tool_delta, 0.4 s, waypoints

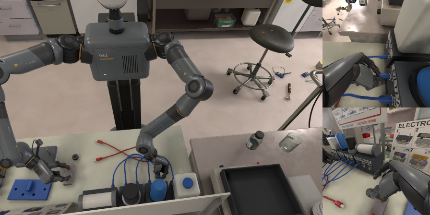R -390 984 372, 62 74 27, 40 0 -92, 19, tips 26 20 124, 26 72 125, 6 40 65, -13 38 59. L 54 1038 379, -7 80 -60, -81 -40 -43, 1, tips 26 -31 125, 24 -55 122, 6 -40 65, -13 -38 59. Base. Camera 1937, 5 78 62, 100 -6 0

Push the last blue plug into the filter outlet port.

R501499500500500500499t500500500i500500500m500500500r500500500 L499499499500500500525t500516498i501484501m500500500r500500501 B500500501
